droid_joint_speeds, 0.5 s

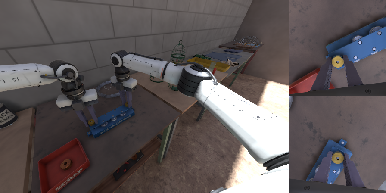R joints 91 8 -85 53 88 -95 -88, 586 -70 924, 0 0 -100, -73 -68 0, 30. L joints 109 24 -112 83 -71 78 57, 515 118 923, 0 0 -100, 5 -100 0, 30. Torso joints 324. Base. Camera 151 -29 1307, 75 -26 -61, -33 -94 0

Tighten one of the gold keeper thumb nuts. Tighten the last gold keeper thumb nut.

[-0.01, -0.01, 0.01, -0.01, -0.01, -0.01, 1.85, 0.85, -0.12, 0.04, 0.18, 0.00, -0.13, 0.11, -1.83, 0.85, 0.001, 0.000, 0.000, 0.000]
